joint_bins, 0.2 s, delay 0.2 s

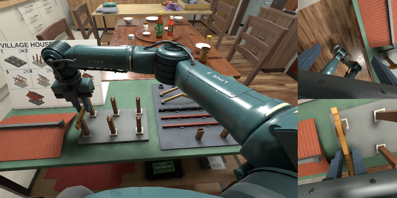R joints 87 3 -87 62 -94 91 -99, 530 24 117, 0 0 -100, -37 -93 0, 21. L joints 129 63 -112 107 -70 98 -103, 410 312 278, 1 1 -100, 58 -82 0, 110. Torso joints 315. Base. Head -26 43. Camera 104 -36 498, 66 -32 -68, -44 -90 0

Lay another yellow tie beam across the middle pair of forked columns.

133 128 131 129 131 133 129 50 128 128 128 128 128 128 128 255 128 128 128 128 128 128
